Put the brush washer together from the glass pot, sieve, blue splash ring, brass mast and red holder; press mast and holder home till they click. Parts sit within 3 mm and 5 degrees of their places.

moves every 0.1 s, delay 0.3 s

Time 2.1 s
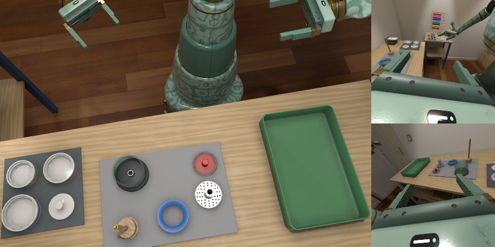C570 R439692390564521427424508436110e414628480 L558665383402517490492512599110e643627447

hold
R504500496
R510500489500500500495
R518501479501501501500
R527502469503503503491
R532503463505505504500
R534503462506505505492
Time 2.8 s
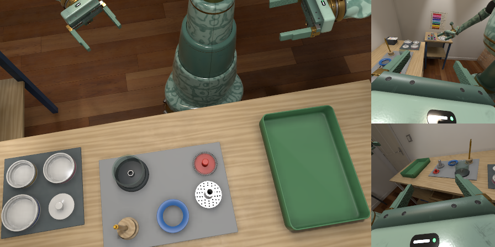C570 R441692387564522427424508436105e414629479 L558665383402517490492512599110e643627447

R534503461506506506500
R533503461506506506492
R534504460507506506500
R534504461507506506491
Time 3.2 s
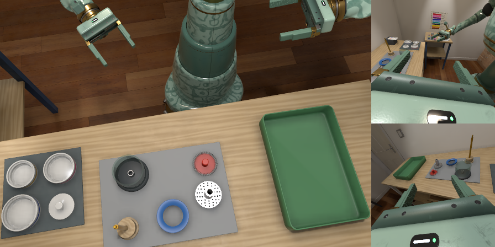C570 R454694371558530424420508441088e417633472 L558665383402517490492512599110e643627447

R534504461506506506500
R534504461506506506492
R532504461507506506500
R531504461507506506493e515492439
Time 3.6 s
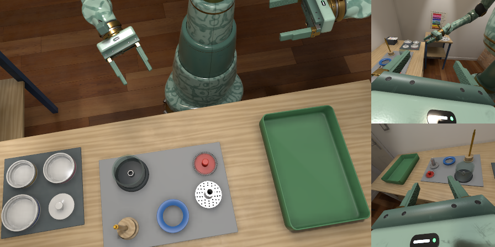C570 R468695354548541423414506449071e417636457 L558665383402517490492512599110e643627447

R532504461507506506500e525495445
R534504463507505506500
R531502465505504505500
R528502469503503504500
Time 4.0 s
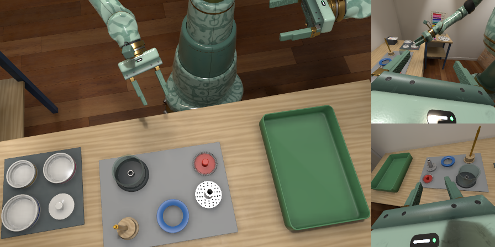C570 R482697337538551423410503458056e420633432 L558665383402517490492512599110e643627447

R523501476502502502500
R515500483
R508499491
R503499497
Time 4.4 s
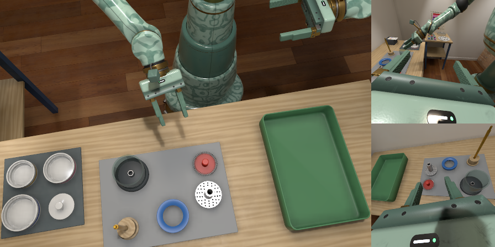C570 R494698322530558424407500463056e434632414 L558665383402517490492512599110e643627447

hold
R500500501
hold
hold
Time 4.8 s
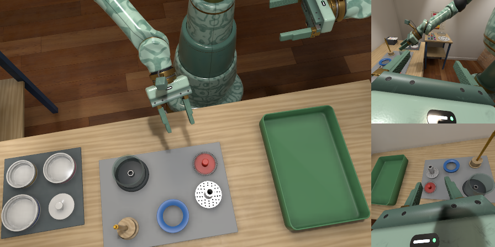C570 R497698318530558425407500463056e439632409 L558665383402517490492512599110e643627447

hold
L500499501
hold
Re497502499 Le502502500
L500499500
R500499500e495504499 Le503504500
Re495504499 Le503504500
Re494505498 Le503506501
Re494505498 Le504506500
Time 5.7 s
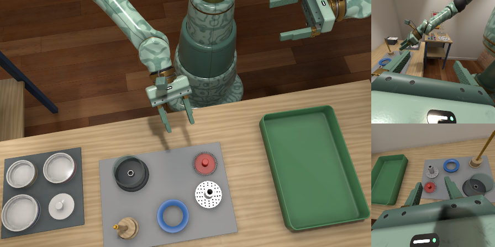C570 R497698319530559425407500463056e439632409 L558665383402517490492512599110e643628447

Re494506498 Le504506500
Re493507498 Le505507500
Re493507498 Le505507500
Re492508498 Le505508500
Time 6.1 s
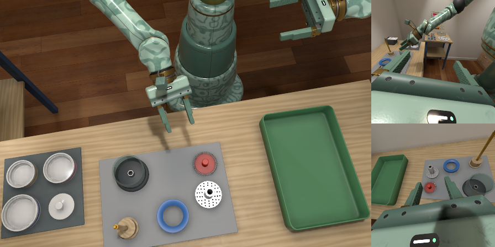C570 R497698318530558425407500463056e437634409 L558665383402517490492512599110e645630448

Re493508497 Le505509500
R500499500e492509497 Le506510500
Re492510497 Le506510500
Re492510497 L500499500e506510500
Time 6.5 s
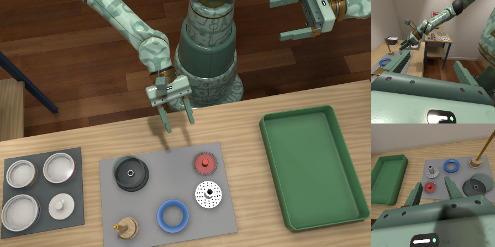C570 R497698319530558425407500463056e434637408 L558665383402517490492512599110e647633448

Re492510497 Le506510499
Re492511496 Le506511499
Re492512496 L500499501e507512499
Re492513496 Le507512499
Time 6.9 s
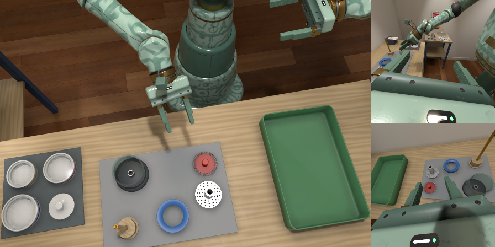C570 R497698318530558424407500463056e430641407 L558665383402517490492512599110e649637448

Re493513496 Le506512499
Re493512496 Le506512498
Re494512496 Le506512498
Re494512496 Le505512498
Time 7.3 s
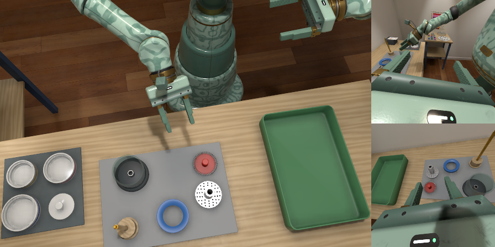C570 R497698319530558425407500463056e427646405 L558665383402517490492512599110e652642447

Re494512496 Le505512498
Re495512495 Le505512498
Re495513495 L499499501e505512497
Re495513495 Le505512497
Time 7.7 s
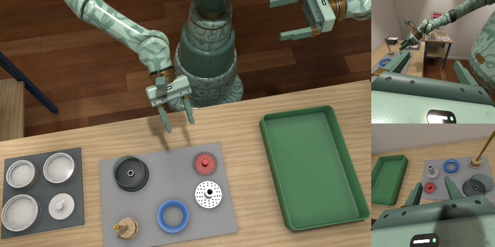C570 R497698319530558424407500463056e424652404 L558665383402517490492512599110e655647446

Re495513495 Le505512497
R500499499e496513495 L500499500e504513497
Re496513495 Le504513497
Re496513495 Le504512497
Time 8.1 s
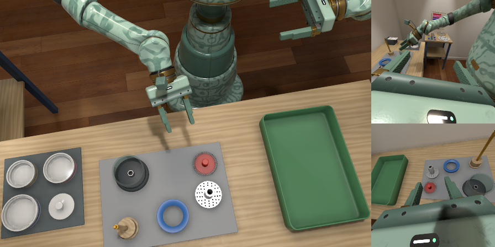C570 R497698319530558424407500463056e422657402 L558665383402517490492512599110e657651445

Re496513495 Le504512497
Re496512495 L500499501e504512497
Re497512494 Le504512496
Re497513494 Le504513496
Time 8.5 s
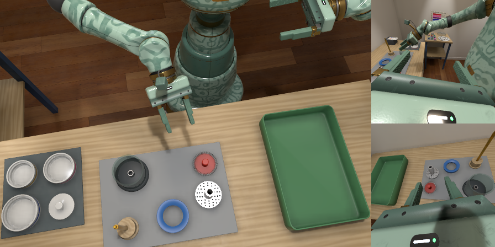C570 R497698318530558424407500463056e420662400 L558665383402517490492512599110e658657444

Re497513494 Le503513495
Re497513494 Le503513495
Re498513493 Le503513495
Re498513493 Le503514495
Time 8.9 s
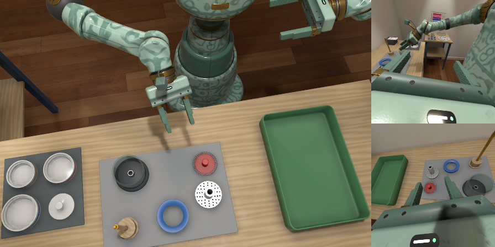C570 R497697319530558424407500463056e418668397 L558665383402517490492512599110e660661442

Re498513493 Le503514495
Re498513493 Le502513494
R500500500e499513492 Le502514494
Re499512492 Le502514494
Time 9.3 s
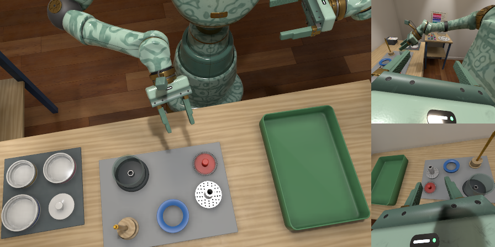C570 R497697319530558424407500464056e417673395 L558665383402517490492512599110e661667440

Re499512492 Le502513494
Re499512492 Le502513493
Re499512491 Le502514493
R500500500e499511492 L499499501e502514493
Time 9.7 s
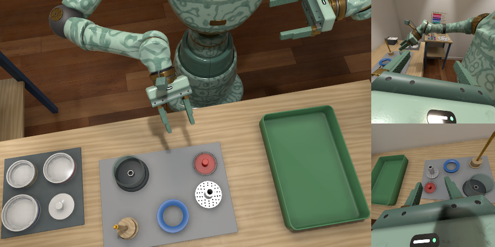C570 R497698319530558424407500464056e417678392 L558665383402517490492512599110e662672438

Re500509493 Le501512494
Re500508494 Le501510495
Re500507494 L500500501e501509495
Re500506495 Le501509495
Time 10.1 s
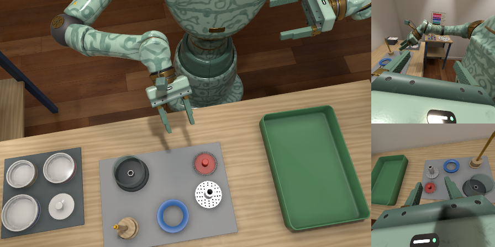C570 R497698319530558424407500464056e416683388 L558665383402518490492512599110e663678434

R500501500e500506495 Le500508496
Re500505496 Le500507496
Re500505496 Le500506497
hold
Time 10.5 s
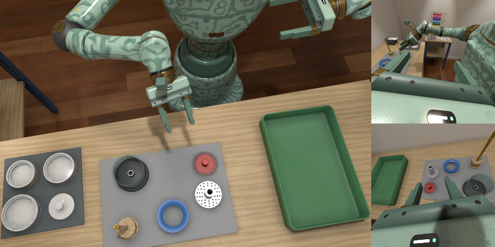C570 R497698319530558424407500464056e416686386 L558665383402518490492512599110e663682432

Re500503498 Le500504498
R500500500500499500500
L500501500
R500500500
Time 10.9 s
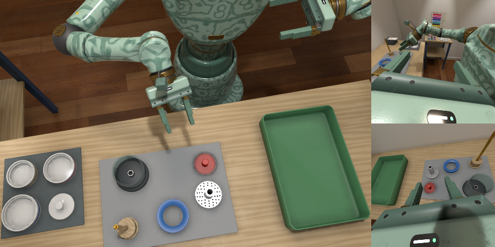C570 R497698318530558424407500464056e416688384 L558665383402518490492512599110e663684431

hold
hold
hold
R503506494
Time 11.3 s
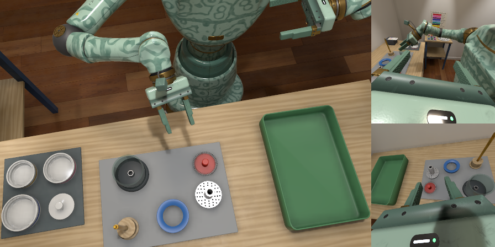C570 R497698318530558425407500463056e416688384 L558665383402517490492512599110e663684430

R507513487500499500500
R513522478500497500500
R517527471500495500500
R519531468499493500500
R519532466499492499500
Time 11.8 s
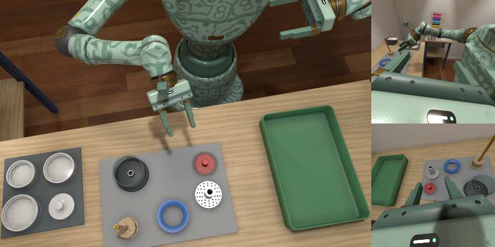C570 R499700316531558425407500462056e418690383 L558665383402517490492512599110e663685430

R520533466499492499500
R520532466498492499500
R519532468498493500500
R516527471499494500500
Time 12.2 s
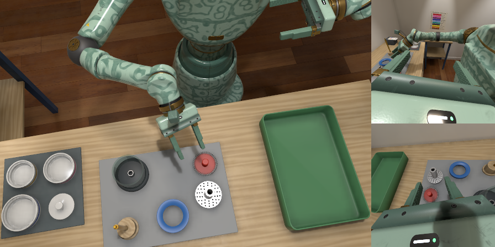C570 R506713302537558428411500454056e425697380 L558665383402517490492512599110e663685430

R513521477
R509515483499498499500
R505509491
R502504496
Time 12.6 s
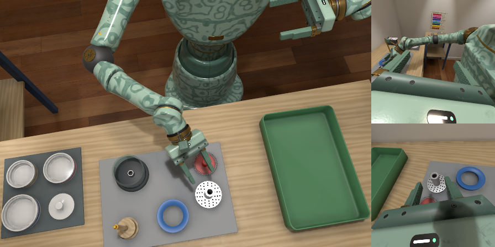C570 R514726289545558432416500445056e435701375 L558665383402518490492512599110e663684430

hold
hold
hold
hold
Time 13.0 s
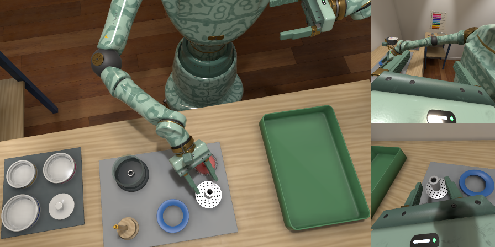C570 R516730284546557432417500444056e440702374 L558665383402517490492512599110e663685430

hold
R499499501
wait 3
R503505496
R506511492
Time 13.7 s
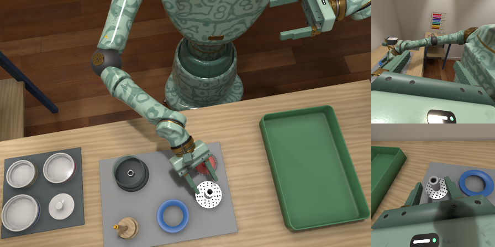C570 R516730284546557432417500444056e440702374 L558665383402517490492512599110e663685430

R508515489
R509516489
R507514491
R505510494
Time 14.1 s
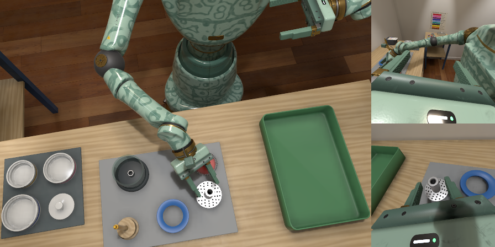C570 R518733281546557432417500444056e442703373 L558665383402517490492512599110e663685430

R502505497
hold
R500500500500500501500
R500500500500500501460
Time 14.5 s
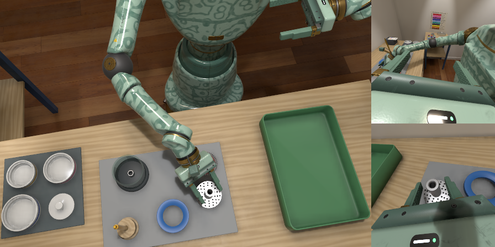C570 R520739278546557432417500444056e449704372 L558665383402517490492512599110e663685430

R500499500500500500460
R500499501500500500460
hold
hold
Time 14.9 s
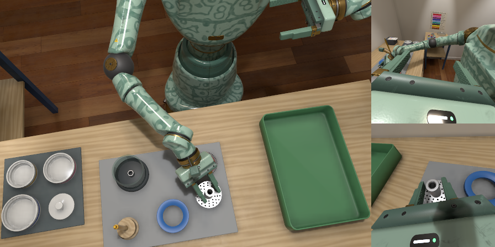C570 R520739277546557432417499444029e449704371 L558665383402517490492512599110e663685430

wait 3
R495491501
R489483503
R478474506500501500500
R468470508500502500500
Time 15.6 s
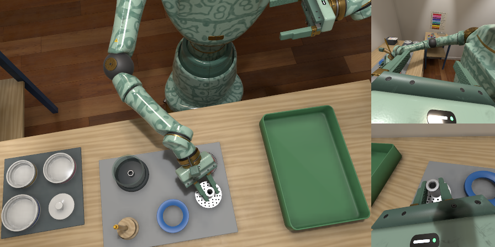C570 R520739277546557432417499444028e449704371 L558665383402517490492512599110e663685430

R462466509500502500500
R460465510500502500500
R458467511500503500500
R456472511501503500500e465489515
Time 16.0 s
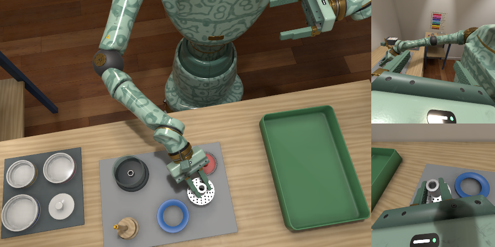C570 R512730280545557431416499445028e440701373 L558665383402517490492512599110e663685430

R453477511501502500500
R450483512500502500500
R448490513500503500500
R449497514500503500500
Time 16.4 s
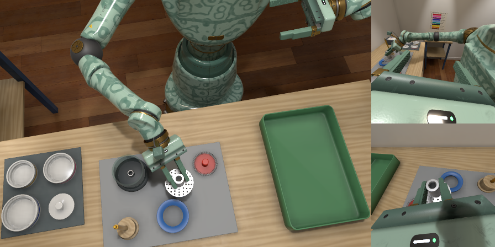C570 R495717284542557430414499448028e425695378 L558665383402517490492512599110e663685430

R451501512500502500500
R455504511500502500500
R465505509
R475504507
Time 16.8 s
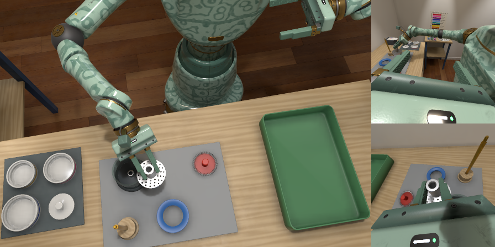C570 R474712290539557428412500452028e412691389 L558665383402517490492512599110e663685430

R486502504
R493501502
hold
hold
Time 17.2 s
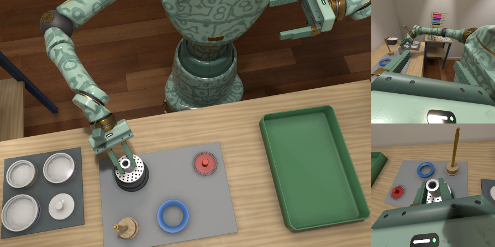C570 R459714294538557427412500453028e404689398 L558665383402517490492512599110e663685430

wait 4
R501499501
hold
hold
hold
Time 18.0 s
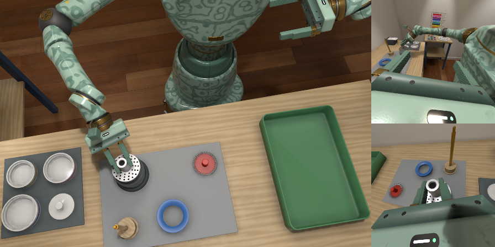C570 R457715294538557427412500453028e403689399 L558665383402517490492512599110e663685430

R500504499
R500510499
R500516500
R500519500
R500524501
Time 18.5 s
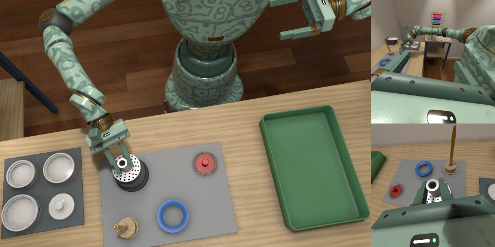C570 R457716294538557428412500453028e403689399 L558665383402517490492512599110e663685430

R499527501
R499529501
R500526501
R500520501
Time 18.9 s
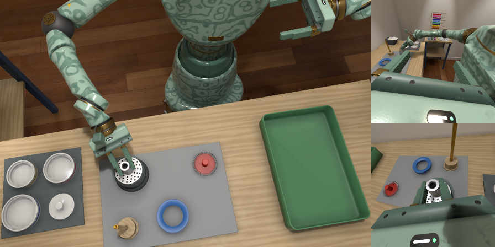C570 R457725294538557428412500453028e404692399 L558665383402517490492512599110e663685430

R500513501500500500510
R500506501500500500509
hold
hold
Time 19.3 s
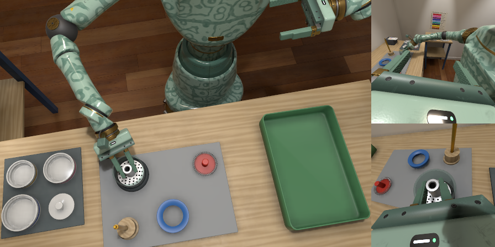C570 R457735294538557427412500453028e405696399 L558665383402517490492512599110e663685430

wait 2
R500491501
R502483501
R511476497500502500500
R521475492501504500526
